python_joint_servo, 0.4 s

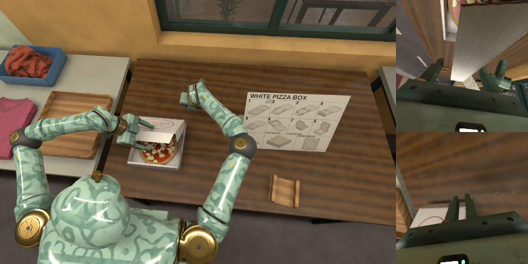R joints 114 27 -109 71 -92 67 23, 679 -137 123, 27 29 -92, 1 -95 -30, 15. L joints 106 35 -78 116 120 -74 9, 455 -6 227, 7 -62 -78, 99 -2 11, 84. Torso joints 229. Base. Camera 130 -255 997, 43 6 -90, 8 -100 -3
right.servo_j([1.987, 0.480, -1.895, 1.233, -1.598, 1.171, 0.401])
right.gripper.move(0.015)
left.servo_j([1.856, 0.609, -1.363, 2.018, 2.102, -1.294, 0.158])
left.gripper.move(0.084)
torso.move(0.229)
base.move(0.000, 0.000, 0.000)

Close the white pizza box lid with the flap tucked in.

right.servo_j([1.947, 0.222, -1.955, 1.039, -1.617, 1.290, 0.442])
right.gripper.move(0.039)
left.servo_j([1.796, 0.627, -1.391, 2.095, 2.036, -1.253, 0.186])
left.gripper.move(0.101)
